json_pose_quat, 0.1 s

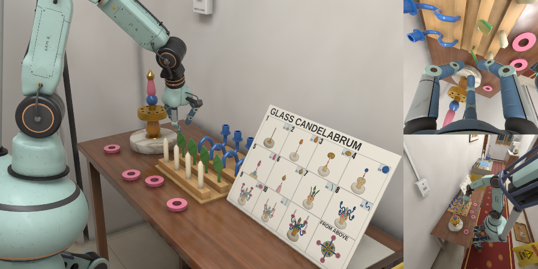R 344 -144 167, 26 18 -95, -87 47 -15, 28, tips 0 -23 147, 19 11 146, -19 11 146. Base. Camera -538 -1146 669, 65 66 -38, 71 -70 -1
{"arm": {"position": [0.344, -0.144, 0.167], "rotation": [0.163, -0.516, 0.841, 0.009], "gripper": 0.028, "thumb": [0.000, -0.023, 0.147], "index": [0.019, 0.011, 0.146], "middle": [-0.019, 0.011, 0.146]}, "base": [0.000, 0.000, 0.000]}

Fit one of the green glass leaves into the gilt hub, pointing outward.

{"arm": {"position": [0.345, -0.143, 0.158], "rotation": [0.159, -0.517, 0.841, 0.004], "gripper": 0.029, "thumb": [0.000, -0.023, 0.146], "middle": [-0.019, 0.011, 0.147]}}
